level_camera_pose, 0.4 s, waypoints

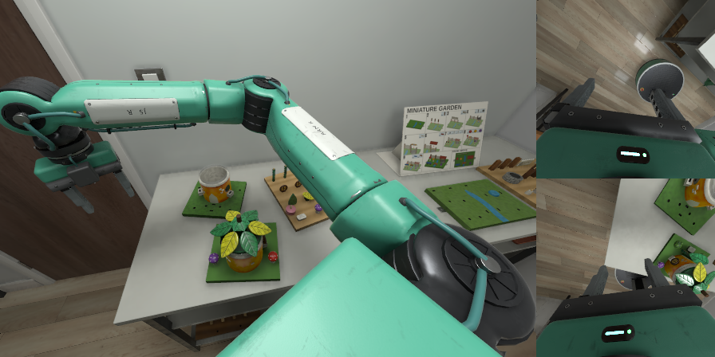R -352 330 296, 0 100 0, 79 0 61, 69. L -582 287 -150, 0 100 0, 79 0 61, 110. Base. Head -38 42. Camera 600, 0 67 74, 100 0 0
R412582324500600500579500561069 L355572212500600500579500561110 B500500500 E500500

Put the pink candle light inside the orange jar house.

R445594337500600500584500555022 L355572213500600500579500561110
